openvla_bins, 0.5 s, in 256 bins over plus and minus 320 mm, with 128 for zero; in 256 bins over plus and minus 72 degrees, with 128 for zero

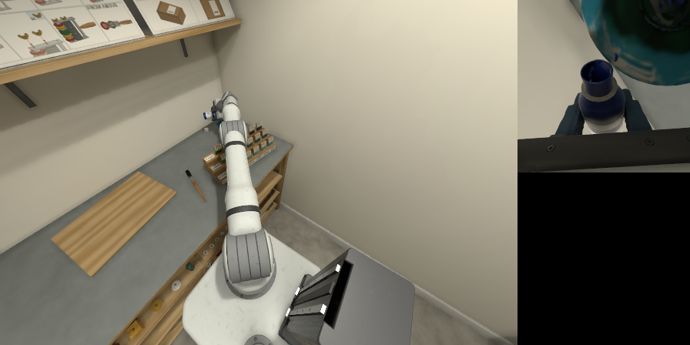R -287 -358 1086, -60 10 79, 18 98 1, 40. Base. Camera 1574, 0 -65 -76

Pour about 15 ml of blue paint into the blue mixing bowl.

128 128 128 128 128 128 2 128 128 128
